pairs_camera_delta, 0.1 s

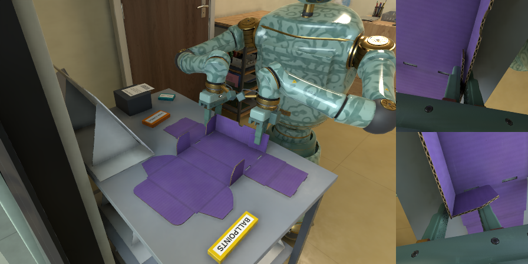R 52 -38 953, -5 87 50, -67 34 -66, 45. L 200 25 853, -7 86 50, 65 -35 68, 7. Base. Camera 534, 0 -83 -55

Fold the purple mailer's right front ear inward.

R: position x=+16 y=+9 z=-13 rotation rx=-0.3 ry=-0.2 rz=+0.3 grip=-7 | L: position x=+1 y=+4 z=+3 rotation rx=+0.4 ry=+0.5 rz=+0.2 grip=-7 | base forward=+0 left=+0 turn_left=+0.0
